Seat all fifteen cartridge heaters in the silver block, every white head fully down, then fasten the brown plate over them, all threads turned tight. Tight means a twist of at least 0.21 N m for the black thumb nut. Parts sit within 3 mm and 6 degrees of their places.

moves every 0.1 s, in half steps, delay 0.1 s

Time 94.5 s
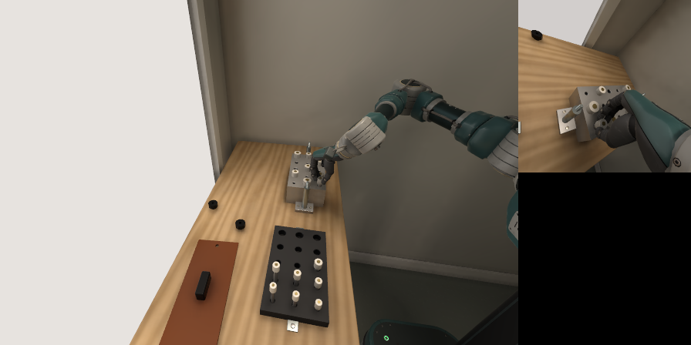C536 R544623406500600500445500583011t515533624i524558625m506560625r490543556l478542551e615571444

R503510497
R502510499
R501510498
R501508498
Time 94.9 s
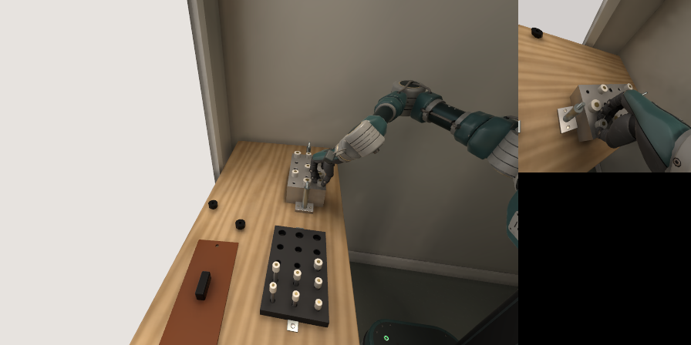C536 R544626406500600500445500583011t515533624i524558625m506560625r490543556l478542551e615573445

hold
R501498498
hold
hold
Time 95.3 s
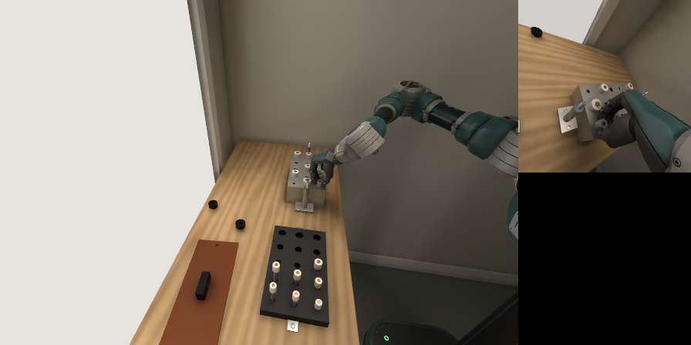C536 R544626406500600500445500583011t515533624i524558625m506560625r490543556l478542551e615573445

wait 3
Rt501508498i499496499m500496499
R501496498t500501500i500499500m500499500
Rt500499500i500501500m500501500
R501494498t500499500i500502500m500502500
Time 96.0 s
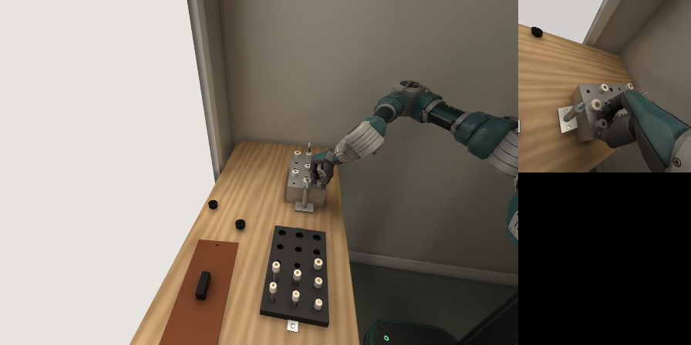C536 R544626406500600500445500583014t515531625i524559626m506561626r490543556l478542551e615572445

R501482498t500498500i500503500
R503472495t500498500i500503500m500503500
R500470485500498500500t500492500i500509500m500508500r500498504l500499503
R495472468500494500500i500510500m500508500r500499504
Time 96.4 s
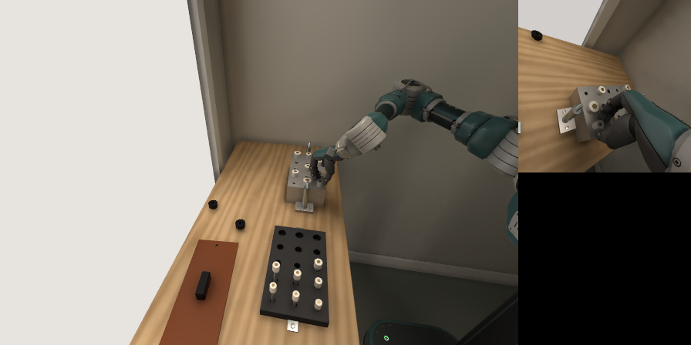C536 R544622406500600500445500583019t515529625i524562626m506564626r490543556l478542551e615571445

R489482439500492500500r500498507l501498506
R483494409500490500500
R480502391500486500500r500500503l500500503
R481506389500484500500r500500502l500500502
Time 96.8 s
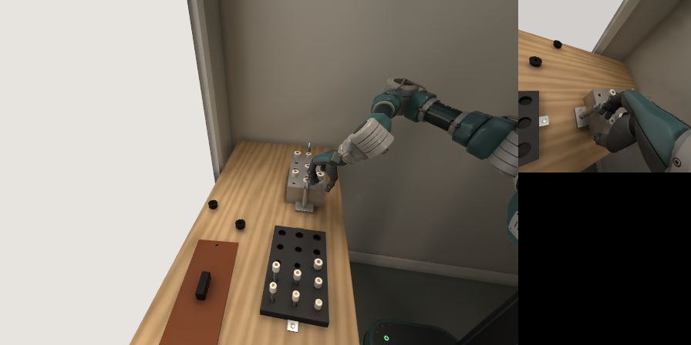C536 R541619391500600500439500579034t515522625i524572626m506571626r490541563l479539557e605569440

R481506389500484500500r500500502l500500502e424490444
R481506389500482500500e426488436
R481506387501482502500r500500502e430474426
R479508389500482500500e438474426
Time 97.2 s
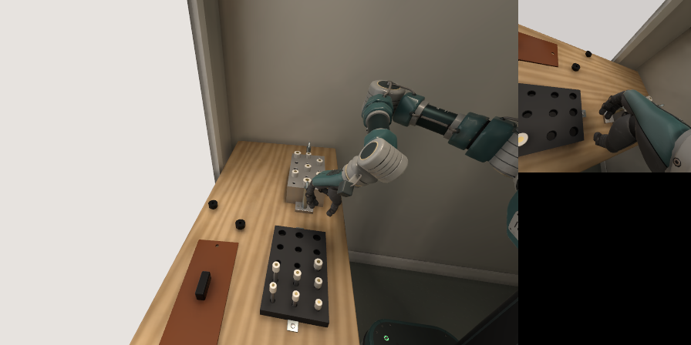C536 R536621364500600501428500570034t515522625i524572626m506571626r490541565l478539559e584566422

R480508391498484501500
R482514397498488501500
R486522414500488500500
R490528436500488500500
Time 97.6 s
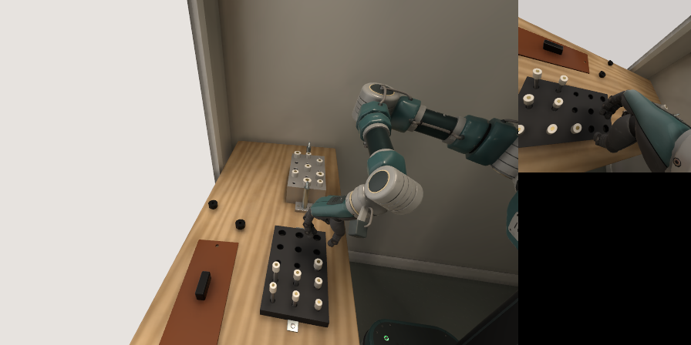C536 R532623344501600500422500563034t515522625i524572626m506571626r490541566l478539559e574564409

R497528466
R501524487
R501514498499498502500
hold
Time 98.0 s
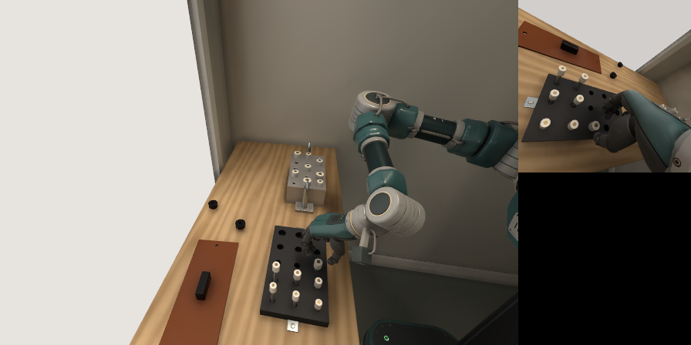C536 R531629338500600500419500559034t515522625i524572626m506571626r490541566l478539559e570568402

R501498498500500500500
hold
hold
hold
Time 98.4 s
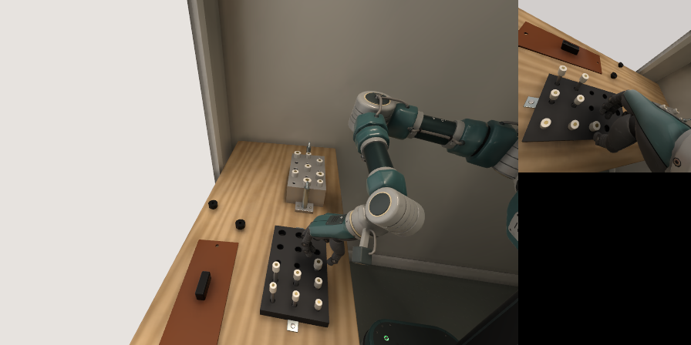C536 R530629338500600500419500559034t515522625i524572626m506571626r490541566l478539559e570568402

R502506499t500506500i499493500m500494500
R501514498
R501524498t500506500i500493500m500494500
R501530498t500505500i500493500m500494500
R501526498t500505500i500493500m500494500
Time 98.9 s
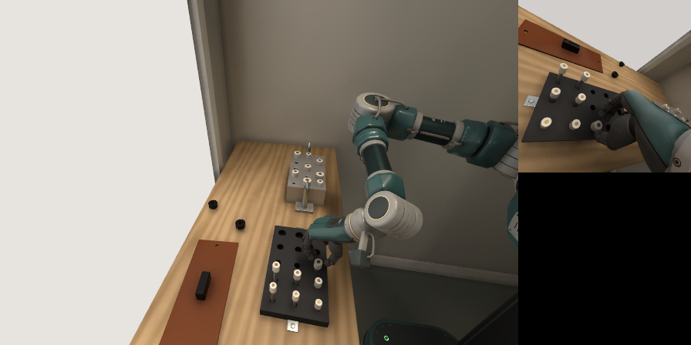C536 R530632338500600500419500559022t515528625i523565626m506565626r490541566l478539559e570570402

R501516498t500505500i500493500m500494500
Rt500500499i500493499m500498499
Rt500505498i500497498m500497498
Rt501512497i499496498m500495498r500500497l501500498
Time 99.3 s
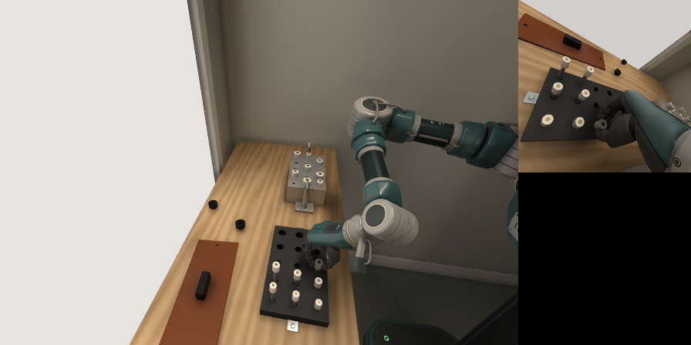C536 R530636338500600500419500559014t515530625i524558626m506560626r490541566l478539559e570572402

Rt501514496m500495498
Ri499495499r500500497l501500497
Rt501511497r500500497
R501500498i498493498m499493497r500500497l500500498
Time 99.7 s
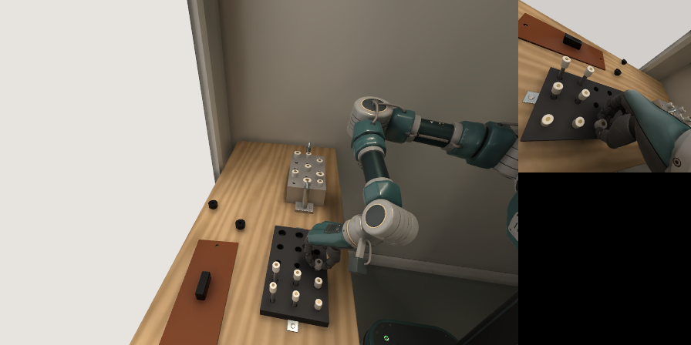C536 R530636338500600500419500559012t515532624i524559626m507560626r490541563l479539557e570572402

Rr500500497l500500498
hold
R501498498t501512497r500500497l500501498
R503494497
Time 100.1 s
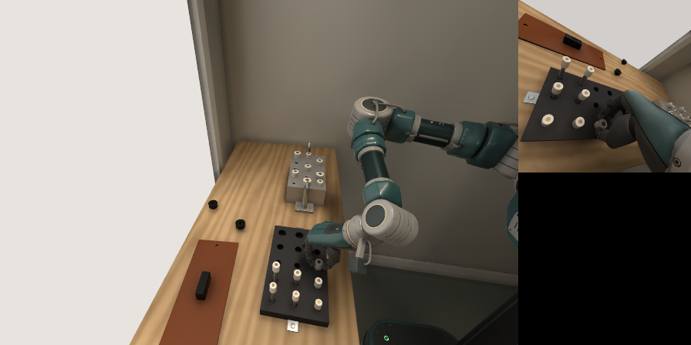C536 R530636338500600500419500559012t515532624i524558626m506560625r490540560l479540554e570572402

R501484498m500494498r500501497l500501498
R502472499
R502456499
R501442504500502500500m500494497r499501499l500501499
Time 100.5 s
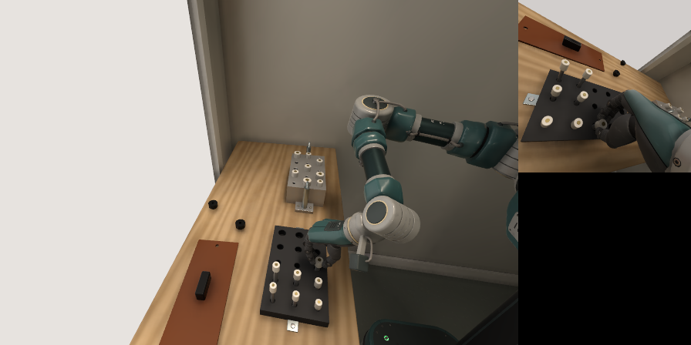C536 R530632338500600500419500559012t515532624i524558626m506560626r490541557l478541552e570569402

R500428523500506500500
R500420544502510499500e528444532
R500428566502510499500e540440545
R498442584500510500500e550456559
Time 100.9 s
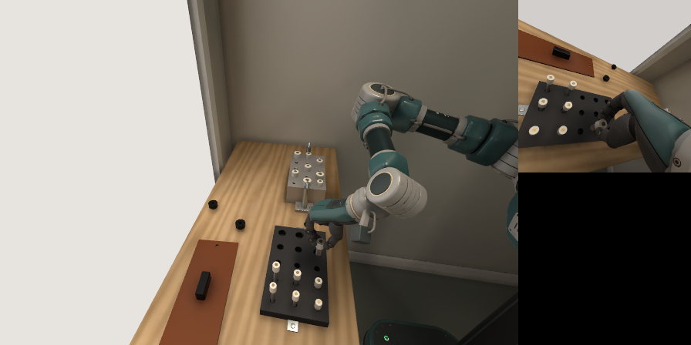C536 R530616345500600500422500563012t515532624i524558626m506560625r490542556l478542551e576558409

R499458594500510500500
R498470598500510500500
R498478598500510500500
R498480598502510499500
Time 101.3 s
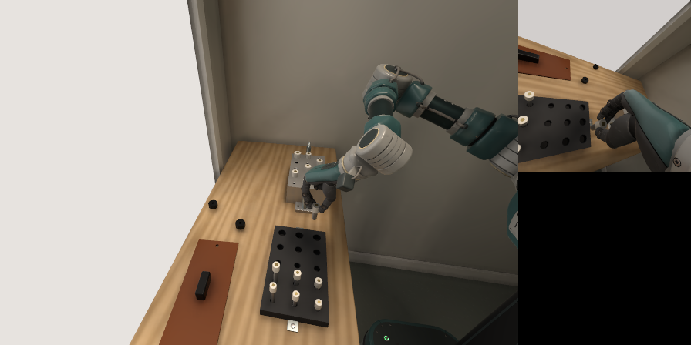C536 R530608366500600499427500569012t515532624i524558626m506560625r490542556l478542551e588555424

R499482600502510499500
R499484602502510499500
R499484602500510500500
R499482600501510502500
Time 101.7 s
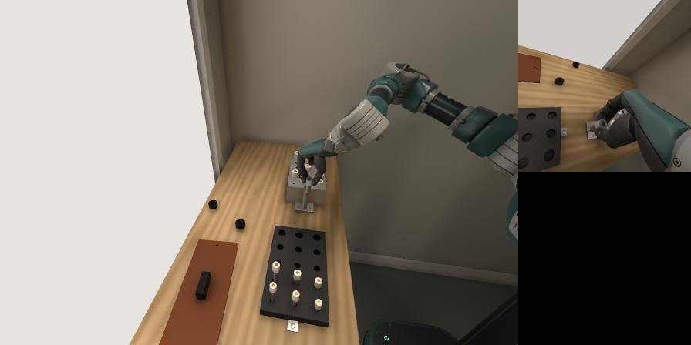C536 R529605389501600500433501574012t515532624i524558626m506560625r490542556l478542551e601558435

R497484601502510501500
R497486601502510499500
R499492600500510500500
R500502598501510502500e546510522
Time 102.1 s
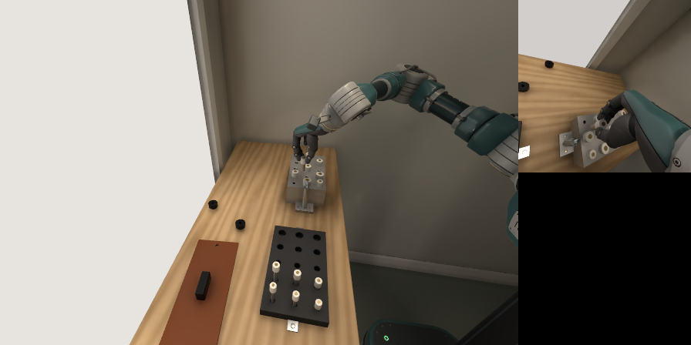C536 R529602408501600500437500578012t515532624i524558626m506560625r490542556l478542551e609560440

R500524589502510501500e535524519
R500542573502510499500
R500556546500508500500t501513496r500501499
R501556518
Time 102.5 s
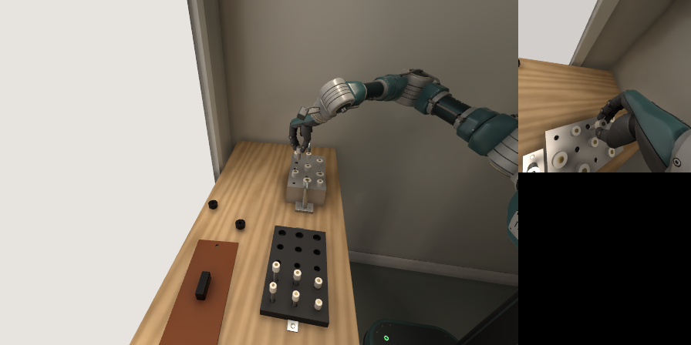C536 R528608430501600500444501583012t515532624i524558626m506560625r490542556l478542551e617566445

R502542501i499493497
R503526497
R501512498
R501502498
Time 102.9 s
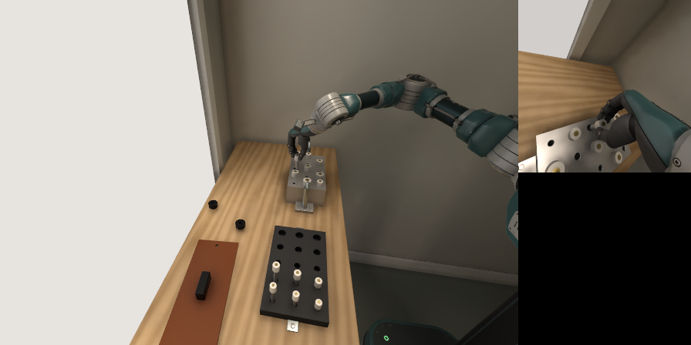C536 R528616431500600500445500583012t515532624i524558625m506560625r490543556l478542551e618568445

hold
hold
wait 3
R501502496
R501508496
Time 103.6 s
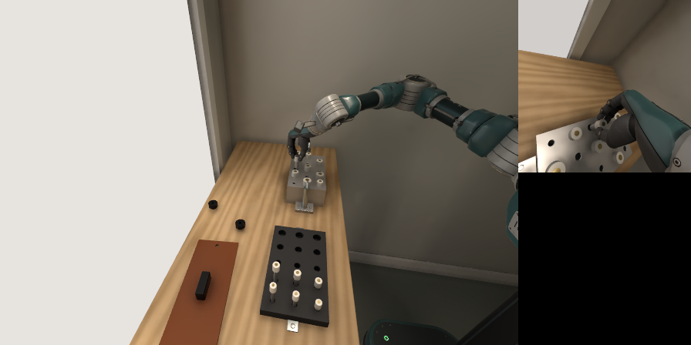C536 R528617431500600500445500583012t515532624i524558625m506560625r490543556l478542551e618568445

R501510496
R501510498
R501508498
R501508498
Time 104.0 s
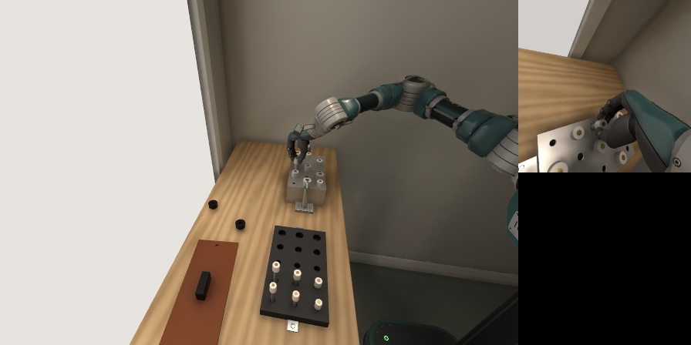C536 R528619431500600500445500583012t515532624i524558625m506560625r490543556l478542551e617569445

R499508498
R499510498
R501508498
R501508498
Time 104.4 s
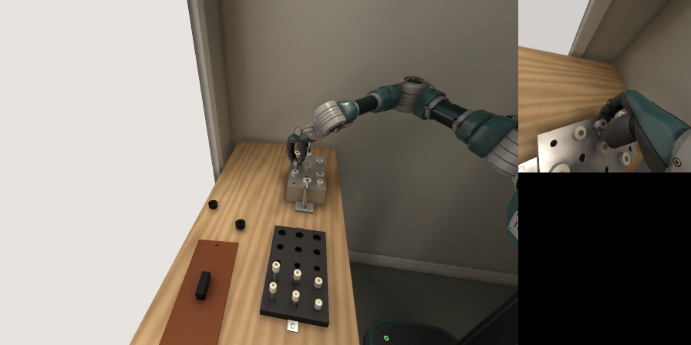C536 R528621431500600500445500583012t515532624i524558625m506560625r490543556l478542551e617569445

R501508498
R501510498
R501510498
R501508498
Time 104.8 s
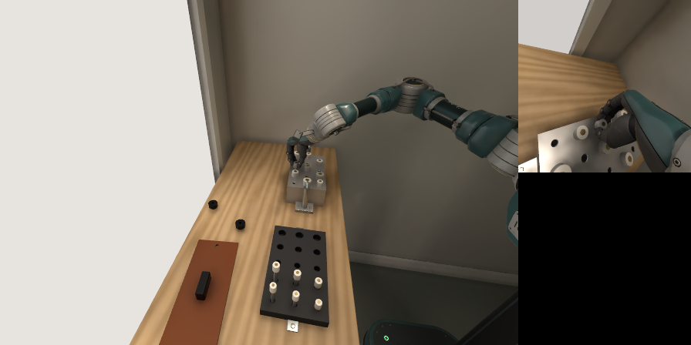C536 R528624431500600500445500583012t515532624i524558625m506560625r490543556l478542551e617570445

R501508498
R501508498
hold
hold
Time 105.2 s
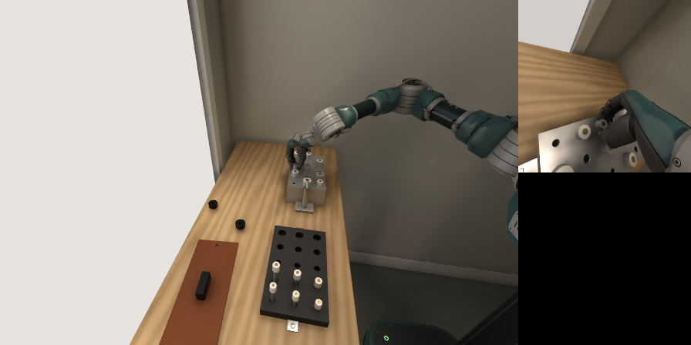C536 R527626431500600500445500583012t515532624i524558625m506560625r490543556l478542551e617571445

Rt501510497i499495498m500496498
R501498498t500503499i500498499m500498499
Rt500499500i500501500m500501500
R501494498t500499500i500501500m500501500
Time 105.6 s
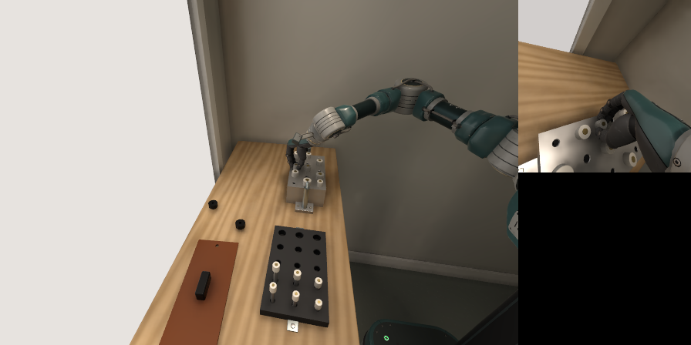C536 R527626431500600500445500583013t515531624i524559625m506560625r490543556l478542551e617571445

R501482498t500498500i500502500m500502500
R501470496t500498500i500502500m500502500
R500466485t500495500i500507500m500506500r500499501l500499501
R495470468500496500500t500494500i500509500m500508500r500499502l500500503
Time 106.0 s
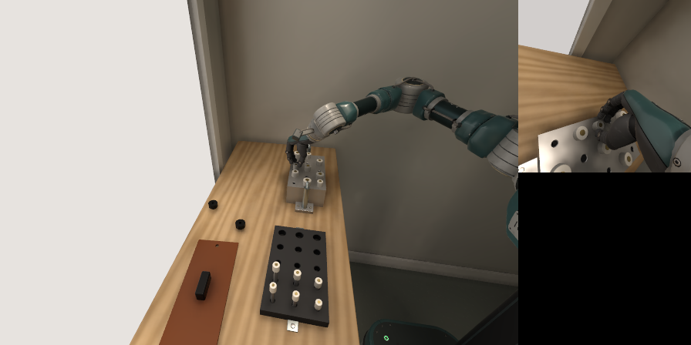C536 R527621430500600500445500583020t515528624i524562625m506564626r490542556l478542551e616569445

R487478437500494500500m500506500r500498506l500499504
R479486410500492500500t500498500r500499504l501497504e449482475
R477492394500492500500l501498505
R477494390500490500500r500500502
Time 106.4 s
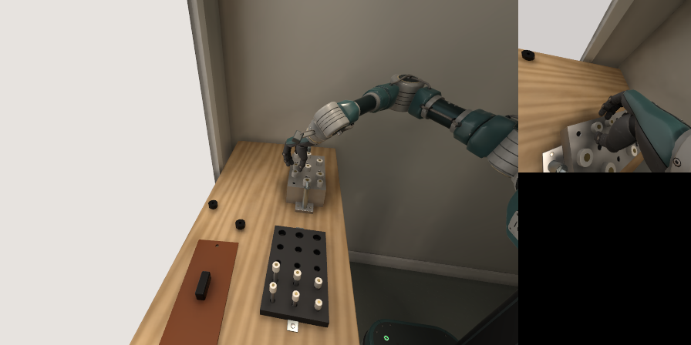C536 R524618416500600500441500581031t515524624i524569625m506570626r490541561l478539556e610567442

R478498390500488500500i499500500
R476498391500488500500r500500502l501500502
R476498391500488500500r500500502
R475498389500488500500r500500502
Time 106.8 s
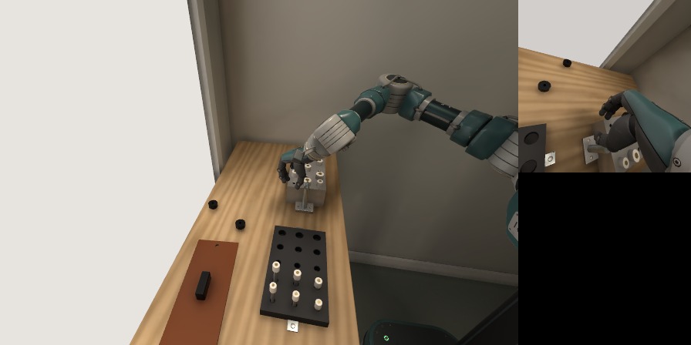C536 R518617392500600500434500575031t515524624i523570625m506570626r490541563l479539559e596565433

R477498388500488500500r500500502e440488440
R477496390500488500500r500500502
R476496391500486500500
R476498391501488502500
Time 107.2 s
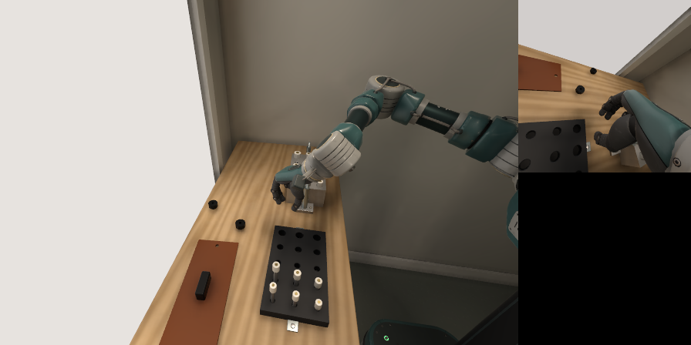C536 R513617369501600500428500569031t515524624i523569625m506570626r490541565l479539560e582562419

R476498391499488502500
R476498391498488501500
R478498398500492500500
R480500408501494502500
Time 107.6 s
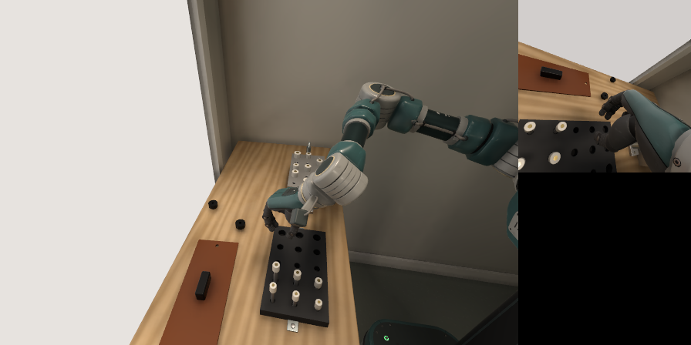C536 R507617345501600500422500562031t515524624i523569625m506570626r490541566l479539560e571562402

R486504427501494502500
R492510448500494500500
R497516474
R500518492
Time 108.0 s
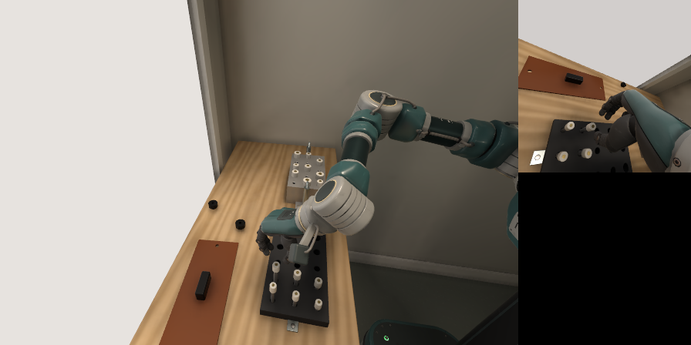C536 R504618331501600501419500559031t515524624i523569625m506570626r490541566l479539560e566563389

hold
R502502499
hold
hold
hold
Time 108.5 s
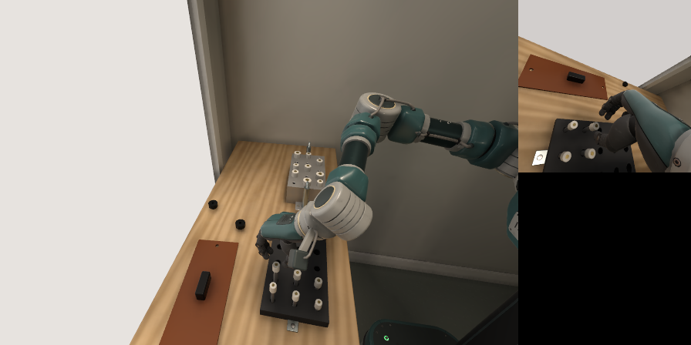C536 R504620331500600500420500559031t515524624i523569625m506570626r490541566l479539560e565564388

R501506498t500505500i500495500m500494500
R503514495
R503524495t500505500i500495500m500494500
R503530497t500505500i500495500m500494500
R503524497t500504500i500495500m500494500
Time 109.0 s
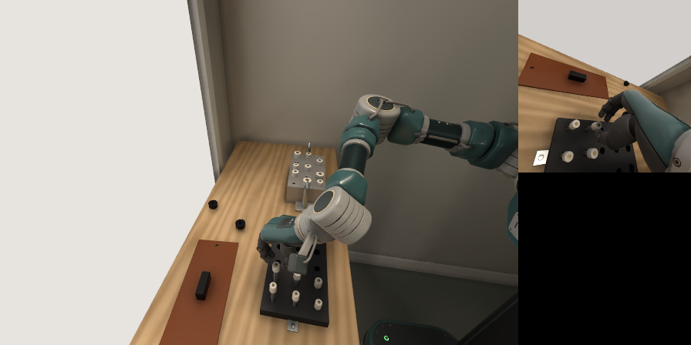C536 R504623331500600500419500559021t515528624i523565625m506564626r490541566l479539560e565566388

R503514497t500504500i500495500m500494500
R501506498t500505500i500495500m500494500
Rt501500500i500495500m500494500
R501500498t501505498i500498499m500498498
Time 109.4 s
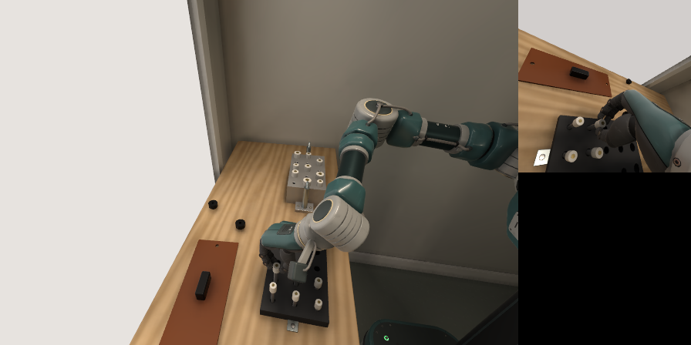C536 R504627331500600500420500559011t515532625i524559626m506557626r490541566l479539560e565568388

Rt501511496i499497498m500497497r500500497l500500498
Rt501517495i499496498m500496497
Ri499494498r500500497l501500497
Rt501513496i499492497m499494497r500500497l501501497
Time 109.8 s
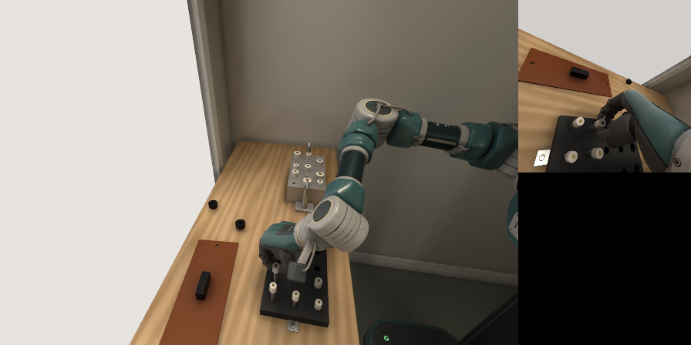C536 R504627331500600500420500559009t515534624i524559625m506556625r490541564l479539558e565568387

hold
Rr500500497l500500498
R501496498m500495498r500500497l500500498
R501494498
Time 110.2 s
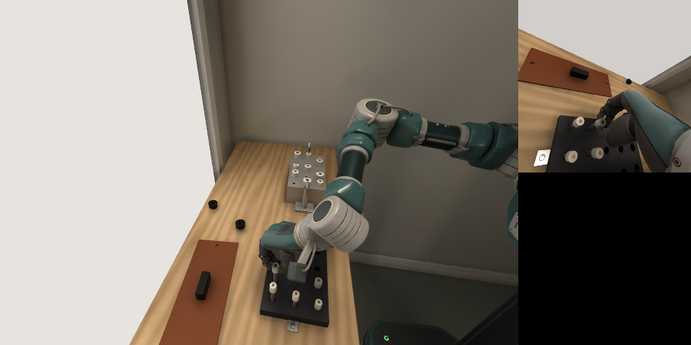C536 R504627331500600500420500559007t515535624i524559625m505555624r490541561l479540555e565568387

R501484498m500496498r500501497l500501498
R502472499
R504464505
R506462515500502500500r500501499l500501498
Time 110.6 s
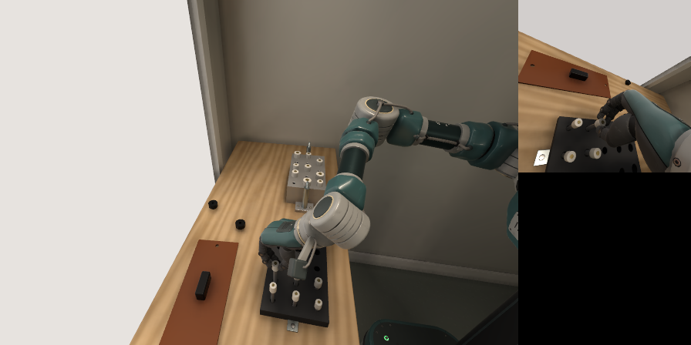C536 R504624331500600500419500559007t515535624i525559625m506555624r490541557l478540553e565566388

R511464540500504500500
R517466568500506500500
R523470589500506500500i498491497m500496499r499501499
R527474596500506500500
